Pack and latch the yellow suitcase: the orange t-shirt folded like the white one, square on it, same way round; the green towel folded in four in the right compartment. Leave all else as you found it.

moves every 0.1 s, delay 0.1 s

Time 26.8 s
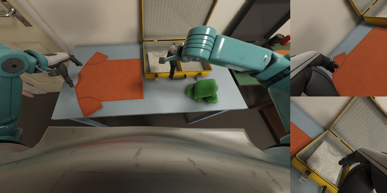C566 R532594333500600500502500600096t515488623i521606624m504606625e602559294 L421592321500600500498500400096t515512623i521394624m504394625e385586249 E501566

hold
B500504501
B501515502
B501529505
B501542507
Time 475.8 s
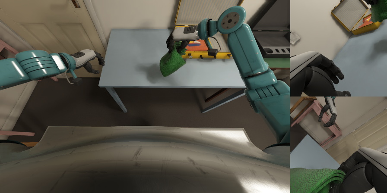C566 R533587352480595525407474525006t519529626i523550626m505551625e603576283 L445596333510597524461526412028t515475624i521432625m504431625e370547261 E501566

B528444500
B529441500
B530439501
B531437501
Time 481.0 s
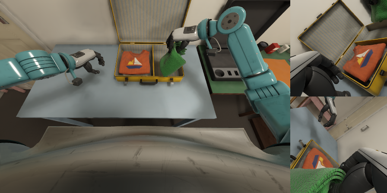C566 R533587352480595525407474526006t519529626i523550626m505551625e603576283 L445596333510597524461526412028t515475624i521432625m504431625e369547261 E501566

hold
hold
R500500503
R499501506
R499501510
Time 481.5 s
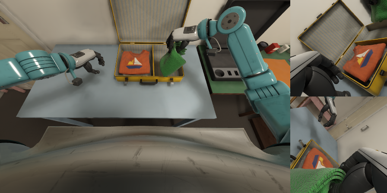C566 R533587353480595525407474526006t519529626i523550626m505551625e602576284 L445596333510597524461526412028t515475624i521432625m504431625e369547261 E501566

R499502513
R499503517
R498504519
R498505519
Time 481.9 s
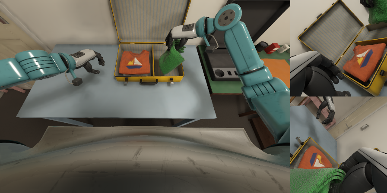C566 R533588358480595525407474526006t519529626i523550626m505551625e599575286 L445596333510597524461526412028t515475624i521432625m504431625e369547261 E501566

R498506519
R499507519
R498507519
R499508518
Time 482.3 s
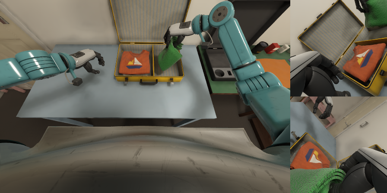C566 R532590366480595525407474525006t519529626i523550626m505551625e594574291 L445596333510597524461526412028t515475624i521432625m504431625e369547261 E501566

R499509517
R499510517
R498512516
R498513515
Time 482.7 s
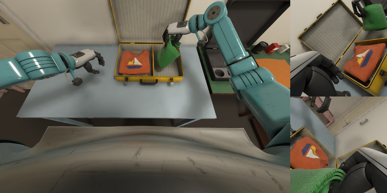C566 R532594373480595525407473526006t519529626i523550626m505551625e589573294 L445596333510597524461526412028t515475624i521432625m504431625e369547261 E501566

R499514514
R499516512
R500517510
R501518507
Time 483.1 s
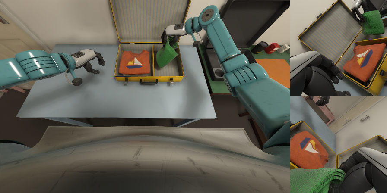C566 R531600379480595525407473525006t519529626i523550626m505551625e584572297 L445596333510597524461526412028t515475624i521432625m504431625e369547261 E501566

R501518505500500501500
R502520503500500502500
R503520502500500503500
R504520501501500503500
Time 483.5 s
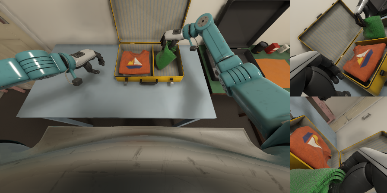C566 R531608382478594525407472525006t519530626i523550626m505551625e581573298 L445596333510597524461526412028t515475624i521432625m504431625e369547261 E501566

R506519500501500503500
R507517499500500503500
R508514498500500503500
R506510498500500502500
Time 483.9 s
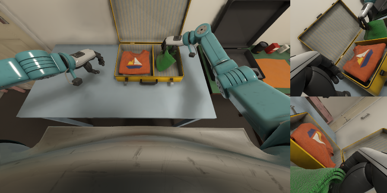C566 R534616382474593526409468525006t519530626i523550626m505551625e579575297 L445596333510597524461526412028t515475624i521432625m504431625e369547261 E501566

R505507498500500501500
R503503499
hold
hold
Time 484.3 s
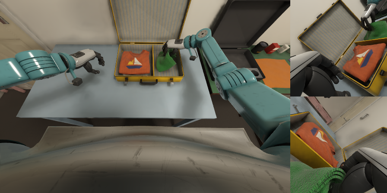C566 R536619381472593526410466526006t519530626i523550626m505551625e580576296 L445596333510597524461526412028t515475624i521432625m504431625e369547261 E501566

hold
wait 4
R500501499500500501500
R501502498
R502504497500500501500
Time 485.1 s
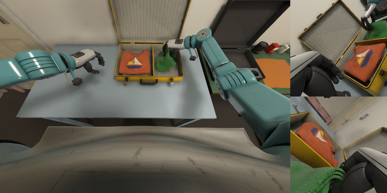C566 R536619381472592525410465526006t519530626i523550626m505551625e580576296 L445596333510597524461526412028t515475624i521432625m504431625e369547261 E501566

R504505497500500501500t498523493
R504507496500500502500
R505508495500499502500
R504508494500499502500
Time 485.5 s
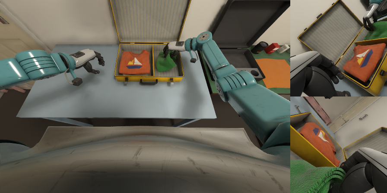C566 R537622379470592526411463526006t519530626i523551626m505551625e580578295 L445596333510597524461526412028t515475624i521432625m504431625e369547261 E501566

R504507494
R504507493500500501500
R503506493
R502505493500500501500
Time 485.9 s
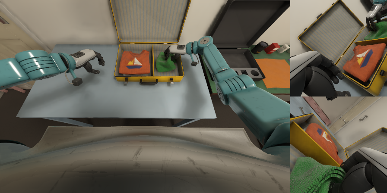C566 R539625377468591525411462525006t519530626i523551626m505551625e582580292 L445596333510597524461526412028t515475624i521432625m504431625e369547261 E501566

R502504494500500501500
R502503495500500501500
R502503496
hold
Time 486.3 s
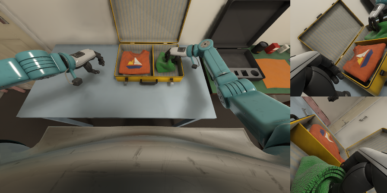C566 R540626374467591525412461526006t519530626i523551626m505551625e584583289 L445596333510597524461526412028t515475624i521432625m504431625e369547261 E501566

hold
hold
R499498500500500499500
R499495501500500497500
R500492501500500494500
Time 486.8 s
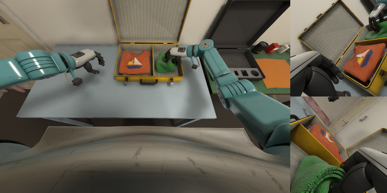C566 R539626374468591525411462526006t519530626i523551626m505551625e584583289 L445596333510597524461526412028t515475624i521432625m504431625e369547261 E501566

R501489501500500492500
R501487501500500490500
R501485502500500489500
R501486501500500488500
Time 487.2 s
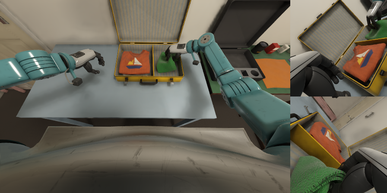C566 R540622375480595525407473526006t519530626i523550626m505551625e586581290 L445596333510597524461526412028t515475624i521432625m504431625e369547261 E501566

R502487501500499488500
R502489501500499488500
R503490502500500488500e504487508
R503491501500500488500
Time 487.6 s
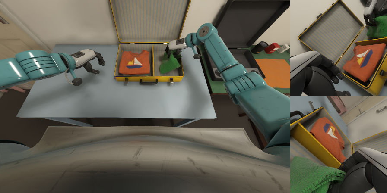C566 R542617375496597525404490525006t519530626i523550626m505551625e588577292 L445596333510597524461526412028t515475624i521432625m504431625e369547261 E501566

R504491501500500488500
R503492501499500488500
R503493501499500488500
R503495501500500488500
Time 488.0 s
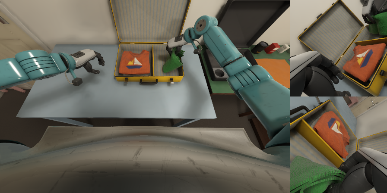C566 R544613376513596524404506526006t519529626i523550626m505550625e588572295 L445596333510597524461526412028t515475624i521432625m504431625e369546261 E501566

R503497500500500488500
R502498499500500488500
R501498500500500488500
R501499500500500488500
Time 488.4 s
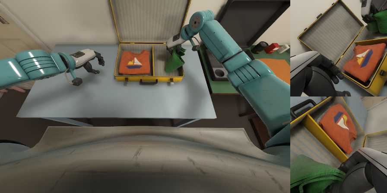C566 R546612376531592525407525526006t519529626i523550626m505550625e586569298 L445596333510597524461526412028t515475624i521432625m504431625e369546261 E501566

R502499500500500488500
R502500499500500489500
R501500500499500491500
R500500500499500493500
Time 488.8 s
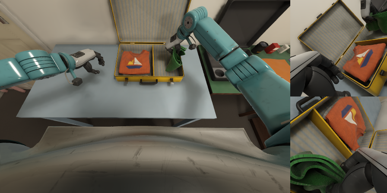C566 R547611375544587524411537526006t519529626i523550626m505550625e584567300 L445596333510597524461526412028t515475624i521432625m504431625e369546261 E501566

R500500500500500495500
hold
Rm500495498
hold
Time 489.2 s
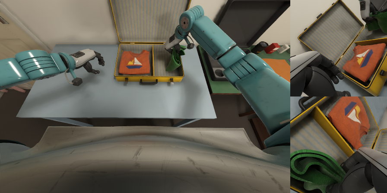C566 R547611376548584524413543526006t519529626i523550626m505550625e582566301 L445596333510597524461526412028t515475624i521432625m504431625e369546261 E501566

hold
Rt498524492
hold
hold
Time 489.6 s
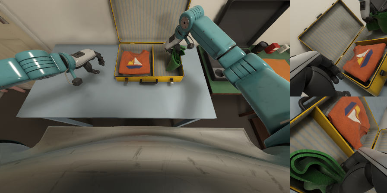C566 R547611376548584524413542526006t519529626i523550626m504550625e582566301 L445596333510597524461526412028t515475624i521432625m504431625e369546261 E501566

hold
hold
hold
hold
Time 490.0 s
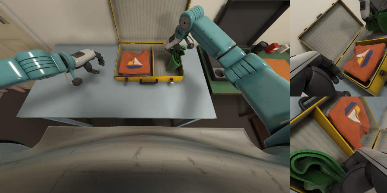C566 R547611376548584524413542526006t519529626i523550626m504550625e582566301 L445596333510597524461526412028t515475624i521432625m504431625e369546261 E501566

hold
hold
hold
hold
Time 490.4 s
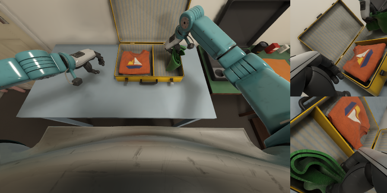C566 R547611376548584524413542526006t519529626i523550626m504550625e582566301 L445596333510597524461526412028t515475624i521432625m504431625e369546261 E501566

hold
hold
hold
R501499500
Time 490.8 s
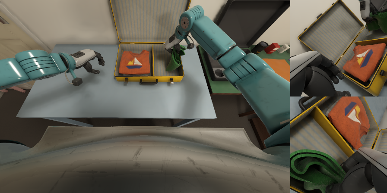C566 R547611376548584524413542526006t519529626i523550626m504550625e582566301 L445596333510597524461526412028t515475624i521432625m504431625e369546261 E501566

R502497500500499501500
R503495500500500503500
R504494500500500505500
R505494500500500506500
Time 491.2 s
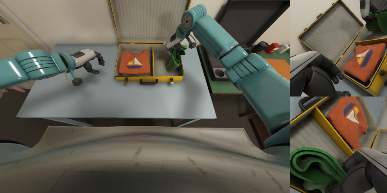C566 R548610376546585524412540526006t519529626i523550626m504550625e584566301 L445596333510597524461526412028t515475624i521432625m504431625e369546261 E501566

R505493501500500506500
R506493501499500506500
R505494501497500506500
R505495501496500506500
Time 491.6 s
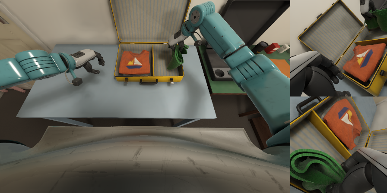C566 R550607376538589524409532525006t519529626i523550626m504550625e587566300 L445596333510597524461526412028t515475624i521432625m504431625e369546261 E501566

R505495501496500506500
R505495501496500505500
R504496501497500504500
R503497501497500503500
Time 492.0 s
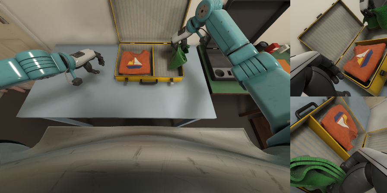C566 R552606376531593518406526524006t519529626i523550626m504550625e587564300 L445596333510597524461526412028t515475624i521432625m504431625e369546261 E501566

hold
hold
R500500500
hold
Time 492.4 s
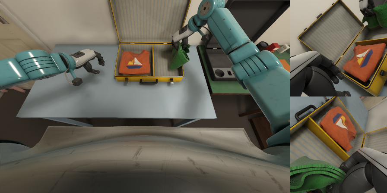C566 R552605376528594517406524524006t519530626i523550626m504550625e587563301 L445596333510597524461526412028t515475624i521432625m504431625e369546261 E501566

hold
hold
hold
R500502499500500499500
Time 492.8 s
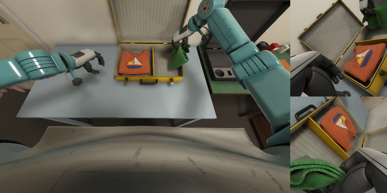C566 R552605376529594517406524524006t519530626i523550626m504550625e587563301 L445596333510597524461526412028t515475624i521432625m504431625e369546261 E501566

R499505499501500498500
R497508499501500496500
R494510499502499494500
R491511498502499493500
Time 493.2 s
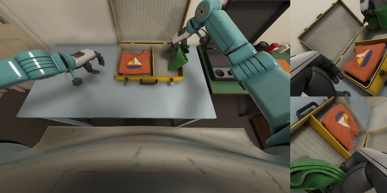C566 R551608376533592518407529524006t519529626i523550626m504550625e586565300 L445596333510597524461526412028t515475624i521432625m504431625e369546261 E501566

R489510498502500492500
R487508499503500491500
R484505500503499492500
R483504500502499493500
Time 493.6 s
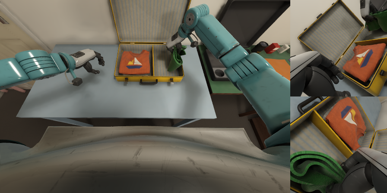C566 R547611375543588521411538524006t519529626i523550626m504550625e583566301 L445596333510597524461526412028t515475624i521432625m504431625e369546261 E501566

R483504500501500493500
R483504500502500493500
R483504500502500494500
R484505501501500496500
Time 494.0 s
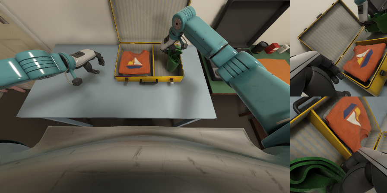C566 R540613376551583524415545525006t518529626i523550626m504550625e577566303 L445596333510597524461526412028t515475624i521432625m504431625e369546261 E501566

R484505501500500497500
R484505501500500498500
R484505500500500498500
R485505500500500498500
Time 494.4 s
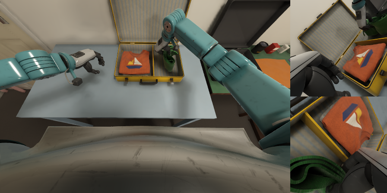C566 R534615376554581524416549525006t518529626i523550626m504550625e570565304 L445596333510597524461526412028t515475624i521432625m504431625e369546261 E501566

R485506501500500498500
R486507501500500498500
R488509501
R493510500
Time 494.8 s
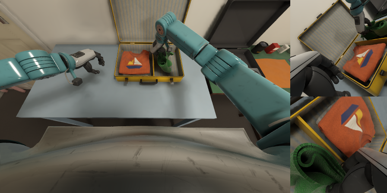C566 R528617376556579524418551525006t518529626i523550626m504550625e564565305 L445596333510597524461526412028t515475624i521432625m504431625e369546261 E501566

R498511499500500501500
R501509500500500502500
R502507500500500502500
hold
